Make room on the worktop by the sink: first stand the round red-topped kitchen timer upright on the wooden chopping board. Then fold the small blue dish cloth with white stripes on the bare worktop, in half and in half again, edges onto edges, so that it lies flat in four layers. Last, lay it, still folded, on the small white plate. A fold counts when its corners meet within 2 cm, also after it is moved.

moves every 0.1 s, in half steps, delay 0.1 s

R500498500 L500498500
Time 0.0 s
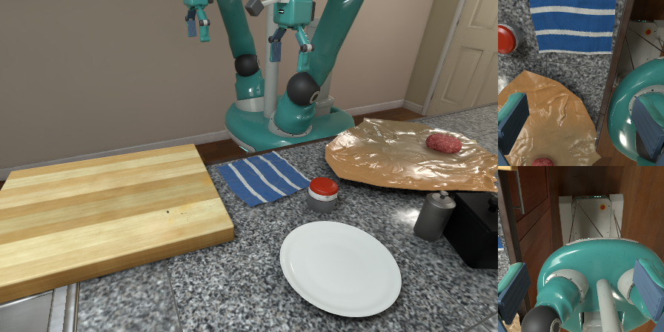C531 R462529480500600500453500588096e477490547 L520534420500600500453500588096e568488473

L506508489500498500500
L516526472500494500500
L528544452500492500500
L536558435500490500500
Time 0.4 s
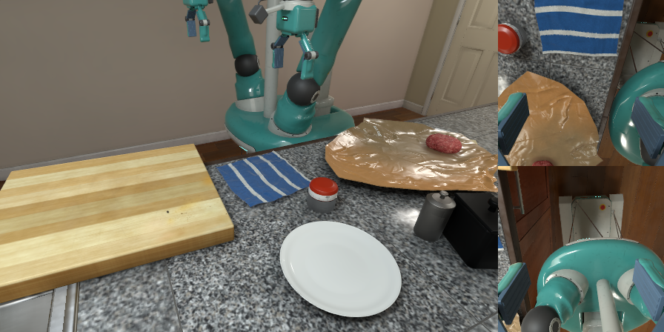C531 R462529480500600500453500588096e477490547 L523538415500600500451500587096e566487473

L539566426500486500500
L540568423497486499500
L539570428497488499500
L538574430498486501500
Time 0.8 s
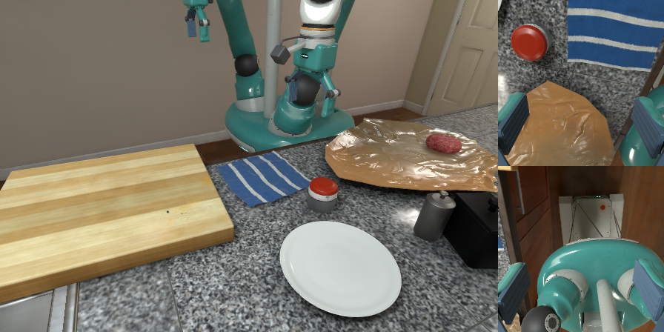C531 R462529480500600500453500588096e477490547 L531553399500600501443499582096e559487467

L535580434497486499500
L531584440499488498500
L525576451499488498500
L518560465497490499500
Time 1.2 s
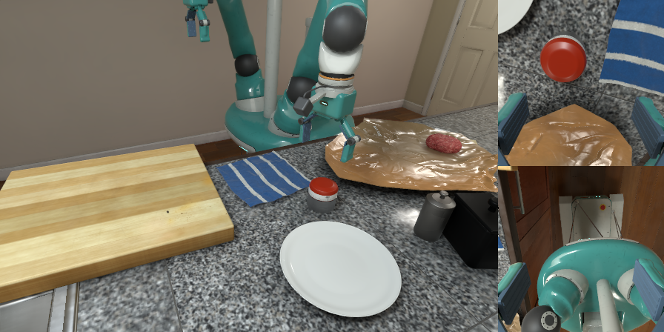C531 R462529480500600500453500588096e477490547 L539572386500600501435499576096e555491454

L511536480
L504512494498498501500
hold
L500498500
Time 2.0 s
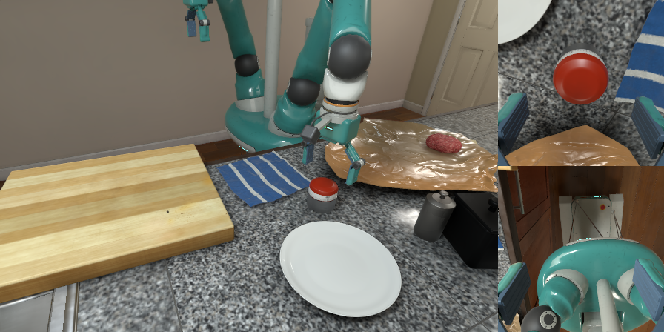C531 R462529480500600500453500588096e477490547 L540581381500600500432500573094e554494447

L496562495500500500491
L499558498
L500546500
L500528500
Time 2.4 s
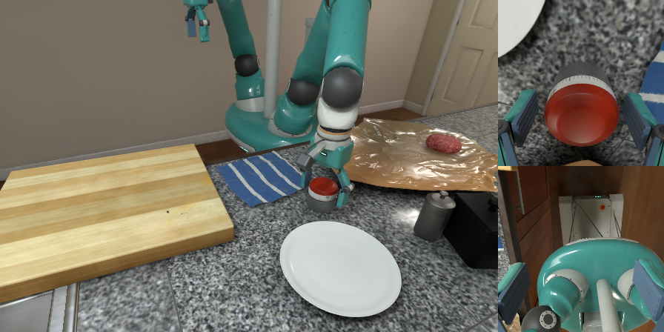C531 R462529480500600500453500588096e477490547 L540594380500600500432500573082e553498441

hold
hold
L501496502500500500470
hold
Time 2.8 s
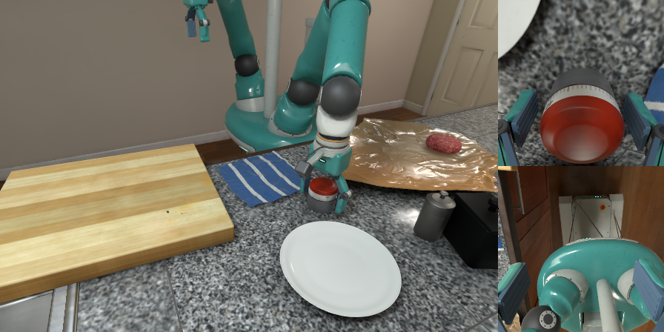C531 R462529480500600500453500588096e477490547 L539596380500600500432500573082e553499439

L500498500
hold
hold
hold
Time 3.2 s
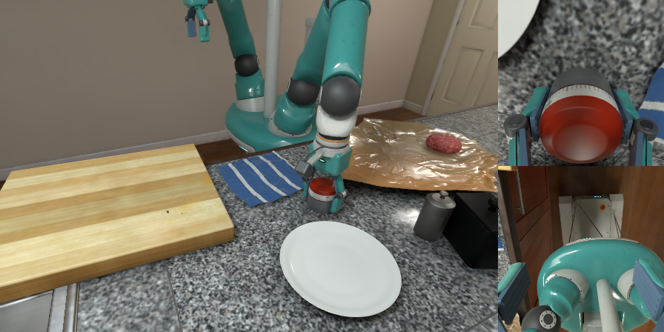C531 R462529480500600500453500588096e477490547 L539596380500600500432500573061e553499439

hold
hold
hold
hold
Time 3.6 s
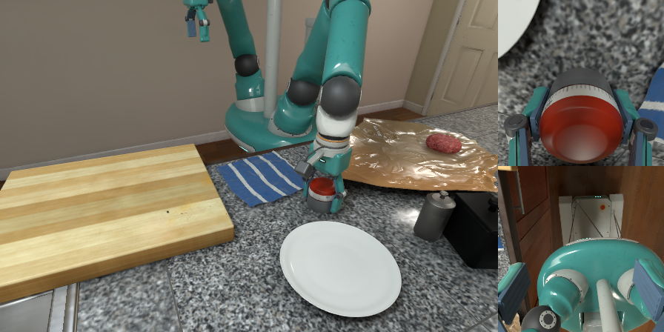C531 R462529480500600500453500588096e477490547 L539596380500600500432500573061e553499439

hold
L503496501
hold
L500496500
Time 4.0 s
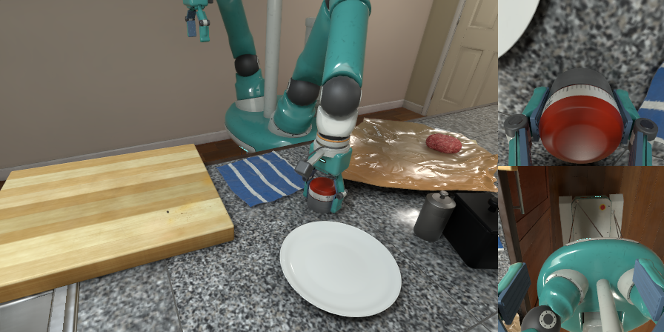C531 R462529480500600500453500588096e477490547 L540596380500600500432500573061e553499439

hold
hold
L500480500500502500500
L498454501500504500500
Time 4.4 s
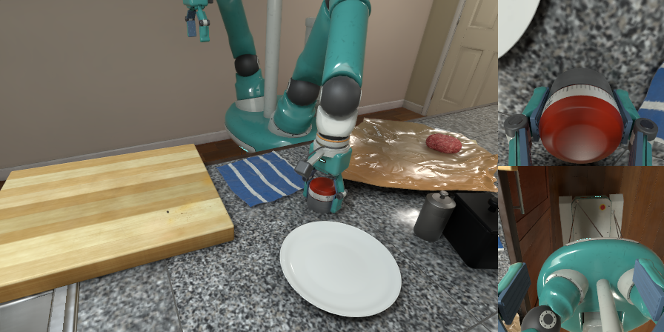C531 R462529480500600500453500588096e477490547 L539596380500600501432500573061e553499439

L481432506500504500500
L453422511500506500500
L424440516500508500500
L406470519500508500500
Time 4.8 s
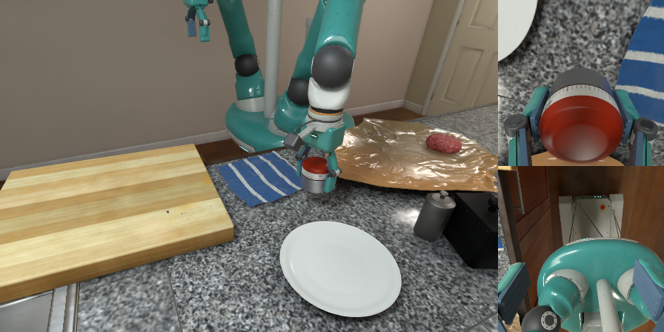C531 R462529480500600500453500588096e477490547 L532582381500600500435500576061e552496444

L396488521500508500500
L394494522501508502500
L395494524501506502500
L395494524501506502500
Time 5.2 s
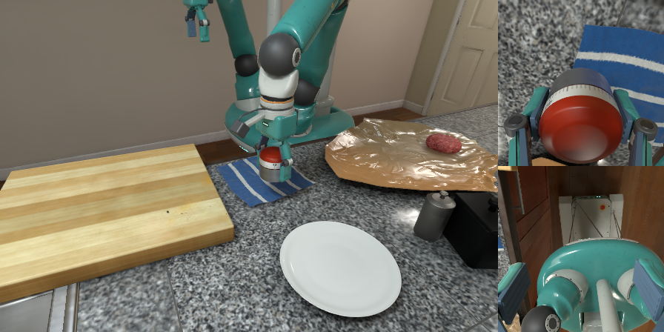C531 R462529480500600500453500588096e477490547 L509579386501600500440500580061e546496443

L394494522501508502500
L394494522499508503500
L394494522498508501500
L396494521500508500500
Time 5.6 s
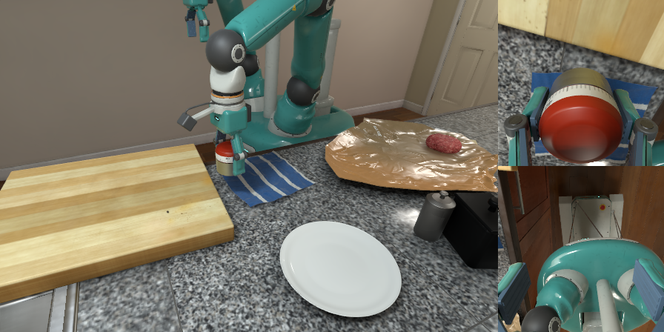C531 R462529480500600500453500588096e477490547 L485579391500600500444500583061e535498440

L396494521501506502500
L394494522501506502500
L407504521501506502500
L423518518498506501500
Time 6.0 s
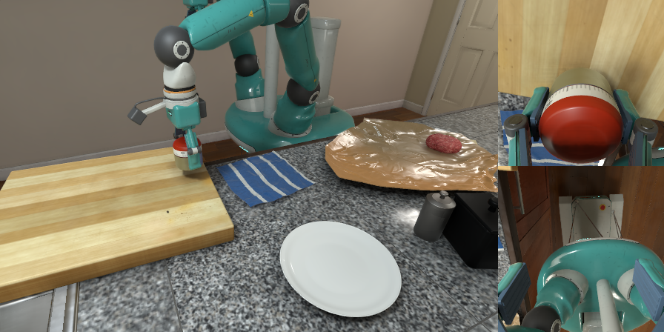C531 R462529480500600500453500588096e477490547 L462578395501600500449500586061e520504437

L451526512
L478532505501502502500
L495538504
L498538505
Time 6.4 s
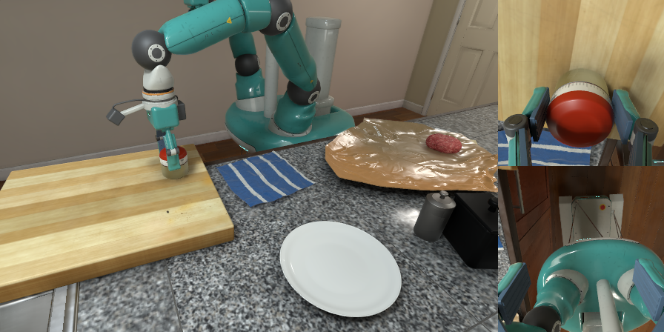C531 R463529480500600500453500588096e477490547 L453581397501600497451503587061e511509437

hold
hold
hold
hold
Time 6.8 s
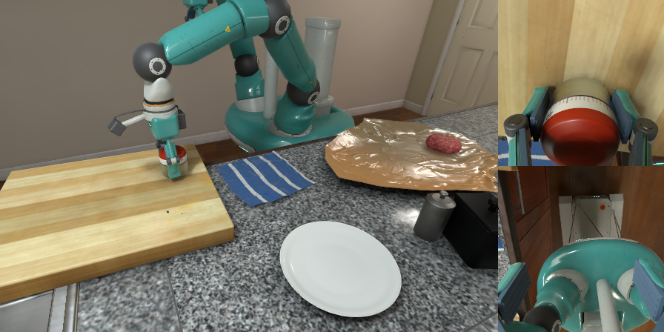C531 R462529480500600500453500588096e476490547 L452585397500600500451500587061e511510436

L500498500500500500525
hold
hold
hold
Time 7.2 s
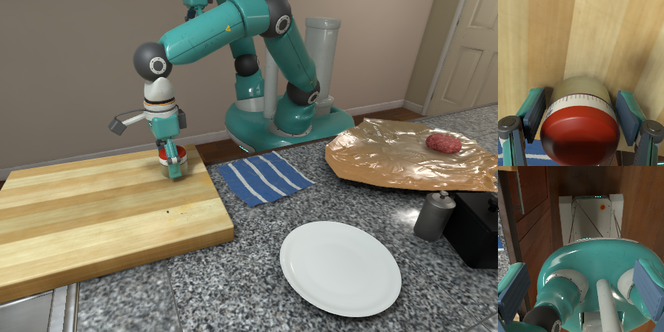C531 R462529480500600500453500588096e477490547 L452585397500600500451500587074e511510436

hold
hold
hold
hold
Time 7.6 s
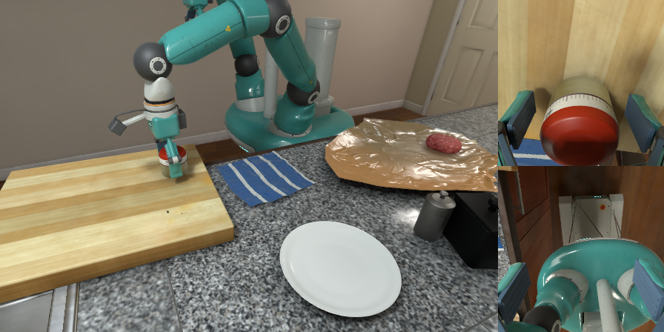C531 R462529480500600500453500588096e477490547 L452585397500600500451500587086e511510436

L520486511
L541474522
L564462534
L579462545500500500483
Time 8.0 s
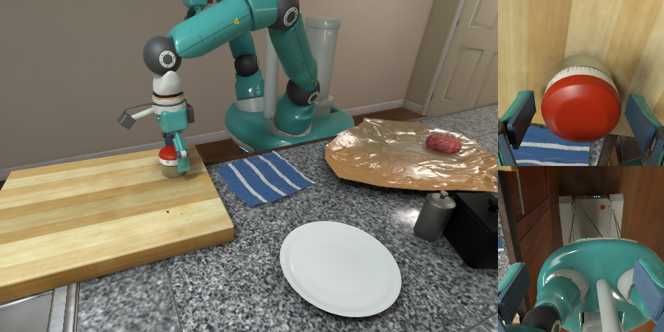C531 R462529480500600500453500588096e477490547 L458582400500600500451500587086e515506437

L584480552
L586504558502500499467
L586518558
L584522558501500497466
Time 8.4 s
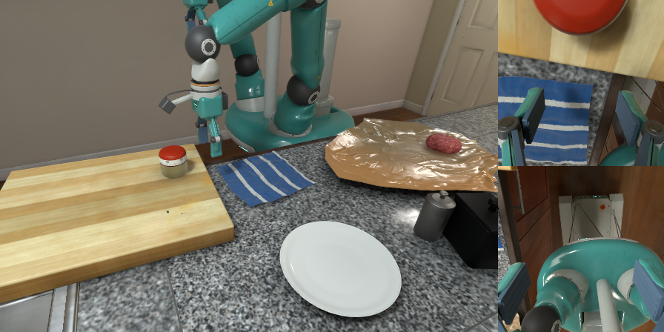C531 R462529480500600500453500588096e476490547 L477580412499600500451500587063e532495446

L582522557
L578522554500500500487
L563518543
L543510530
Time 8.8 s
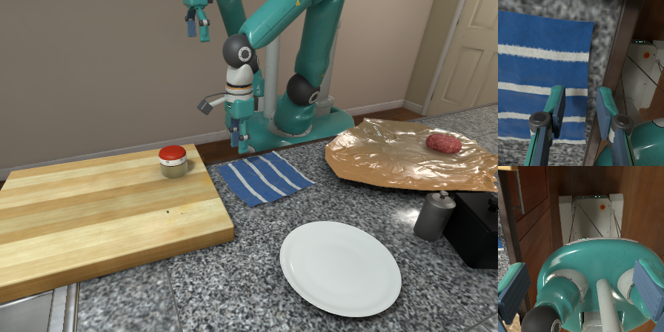C531 R462529480500600500453500588096e476490547 L494586425499600499451500587029e547490454

L521504513
R500498500 L506500504
hold
hold
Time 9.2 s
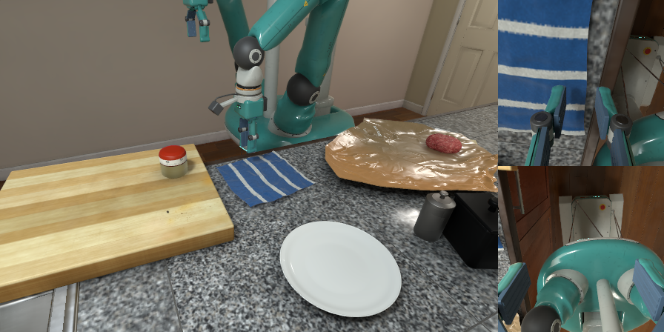C531 R462529480500600500453500588096e477490547 L498587427500600500451500587029e551489457

L500524500
L498548501
L498548501
L500534500500500500490
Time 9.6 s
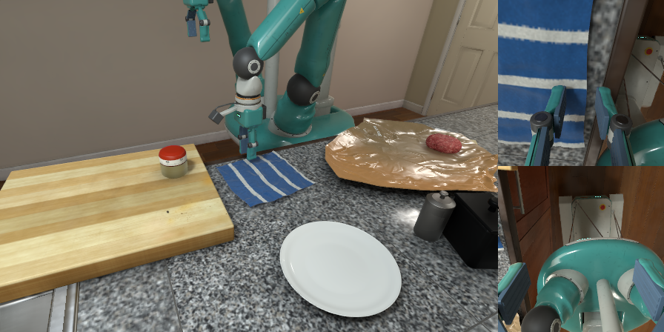C531 R462529480500600500453500588096e477490547 L498594428500600500451500587029e548490454

L503516497
L505504491500500500481
L506502489
L505502491500500500477
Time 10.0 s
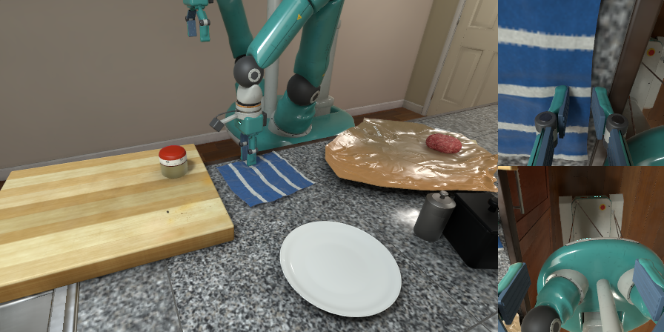C531 R462529480500600500453500588096e477490547 L499597426500600500451500587018e546491452

L504502494
L504500494
hold
hold
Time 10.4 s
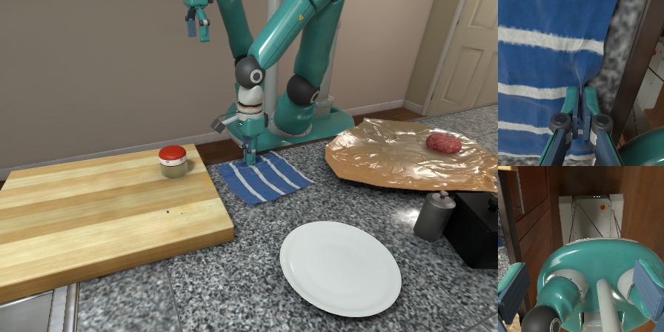C531 R462529480500600500453500588096e477490547 L499597425500600500451500587002e546491452

hold
L508478493511500506500
L513456484522500512500
L518442475528500515500
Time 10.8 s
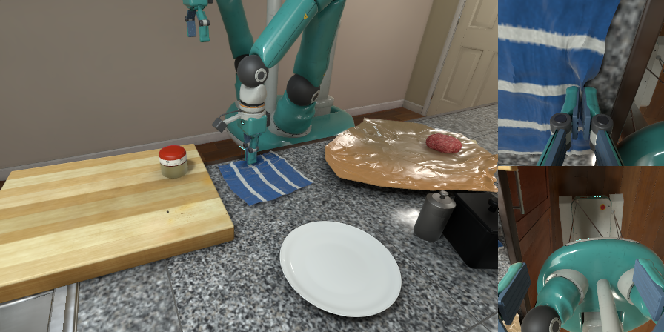C531 R462529480500600500453500588096e477490547 L500594424497600505451494587002e547491452

L521440468530500516500
L525448455530500516500
L528460447531500518500
L532474441531500518500
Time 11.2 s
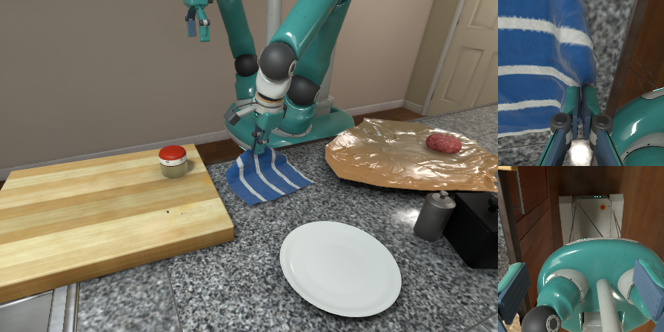C531 R462529480500600500453500588096e477490547 L506583415485595527453469583002e551491452

L536488440530500516500
L536506440530500516500
L532520441530500516500
L531536448528500516500
